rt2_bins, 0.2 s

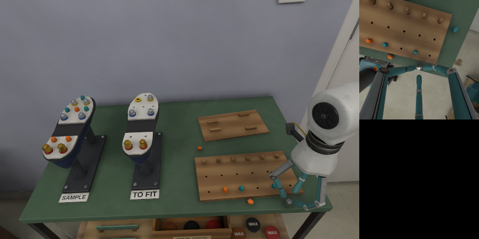R 372 -439 44, 0 0 -100, -24 -97 0, 24, tips 0 -19 199, 16 9 199, -16 9 199. Base. Camera 87 -177 590, 74 3 -67, -2 -100 -6

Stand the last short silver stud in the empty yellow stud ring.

0 128 128 127 128 128 128 219 128 128 128 128 128 128 128 128 128 128 128 128
